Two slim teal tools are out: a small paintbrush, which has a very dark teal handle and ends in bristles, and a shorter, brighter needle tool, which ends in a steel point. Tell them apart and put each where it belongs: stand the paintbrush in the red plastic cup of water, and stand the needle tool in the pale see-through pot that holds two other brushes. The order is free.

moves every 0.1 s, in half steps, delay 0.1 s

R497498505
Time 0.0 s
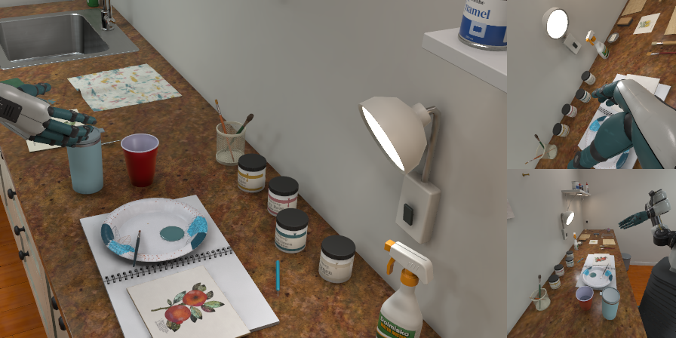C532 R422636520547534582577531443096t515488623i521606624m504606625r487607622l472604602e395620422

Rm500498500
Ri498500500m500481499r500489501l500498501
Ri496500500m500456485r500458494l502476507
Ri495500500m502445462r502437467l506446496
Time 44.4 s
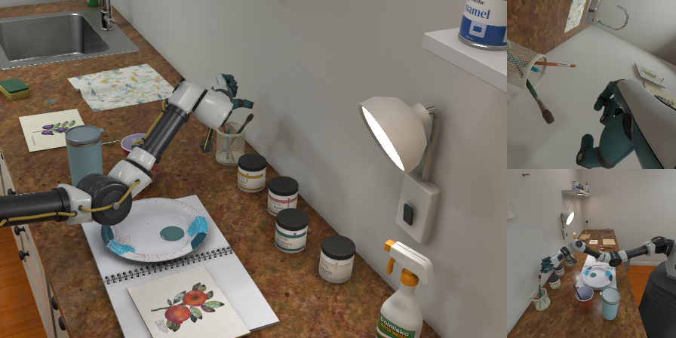C532 R501684635570527566432496573025t516519606i516574608m506544574r490540566l478539560e429698537

hold
hold
hold
hold
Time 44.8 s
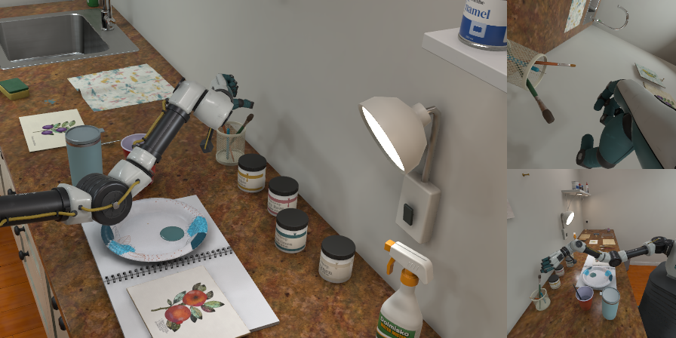C532 R501684635570527566432496573025t516519606i516574608m506544574r490540566l478539560e429698537

hold
hold
hold
hold
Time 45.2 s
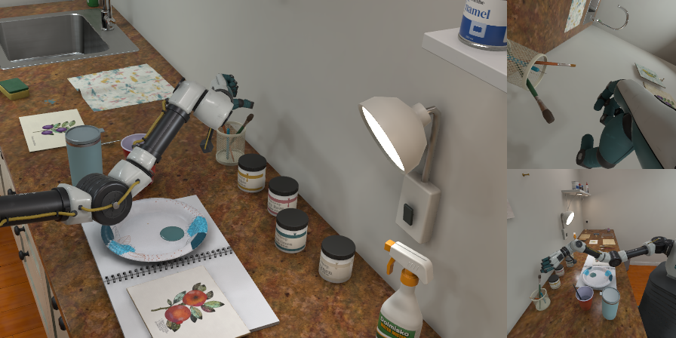C532 R501684635570527566432496573025t516519606i516574608m506544574r490540566l478539560e429698537

done
